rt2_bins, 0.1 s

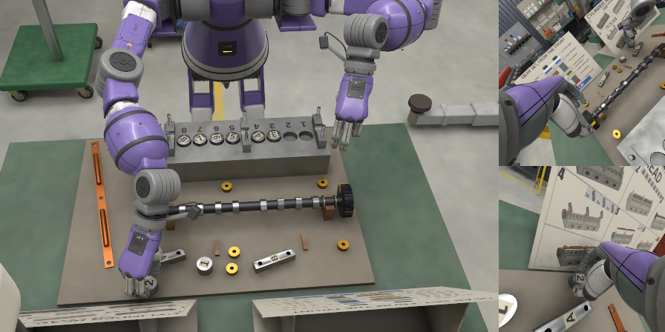R 741 -205 41, 0 0 -100, 87 -50 0, 28, tips 15 27 123, 23 71 125, 6 70 124, -10 40 63. L 512 223 217, 0 0 -100, -96 27 0, 46, tips 15 -16 124, 24 -77 125, 6 -77 125, -10 -40 66. Base. Camera 1260 -48 1001, -65 6 -76, 8 100 1

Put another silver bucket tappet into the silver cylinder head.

0 128 128 128 128 128 128 222 128 128 128 128 127 128 128 126 127 128 128 127 129 129 127 128 128 128 133 128 128 128 128 128 128 128 128 128 128 128 128 128 128 128
